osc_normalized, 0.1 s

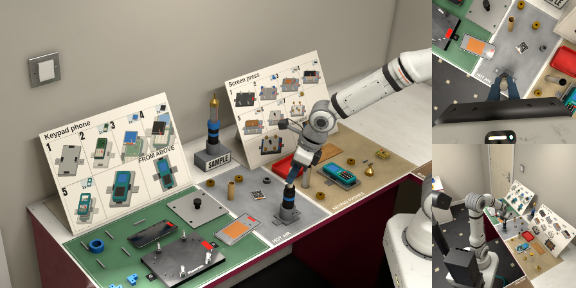R 458 -108 149, 29 -7 -95, -25 -97 0, 14. Base. Camera 657 1407 1223, 1 -84 -54, -100 -3 3

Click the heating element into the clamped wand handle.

[0.000, 0.000, 0.000, 0.000, 0.000, 0.000, 0.48, 0.000, 0.000, 0.000]
